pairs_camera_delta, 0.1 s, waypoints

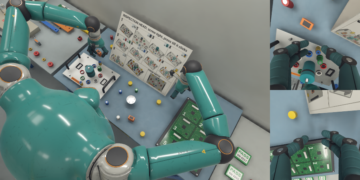R 219 17 881, -2 43 90, 71 -64 32, 30, tips 0 -24 145, 12 23 147, -12 23 147. L -213 -209 1004, -7 41 91, 97 25 -4, 29, tips 0 23 145, 12 -22 146, -12 -23 146. Base. Camera 897, 2 -43 -90

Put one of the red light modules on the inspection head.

R: position x=+0 y=+0 z=+0 rotation rx=-0.4 ry=-0.3 rz=+0.1 grip=-1 thumb thumb_x=+0 thumb_y=+1 thumb_z=+0 index index_x=+0 index_y=+0 index_z=+0 middle middle_x=+0 middle_y=+0 middle_z=+0 | L: position x=+2 y=-53 z=+27 rotation rx=+0.5 ry=-4.7 rz=-12.2 grip=+1 thumb thumb_x=+0 thumb_y=+0 thumb_z=+0 index index_x=+0 index_y=+0 index_z=+0 middle middle_x=+0 middle_y=+0 middle_z=+0 | base forward=-1 left=+0 turn_left=+0.0
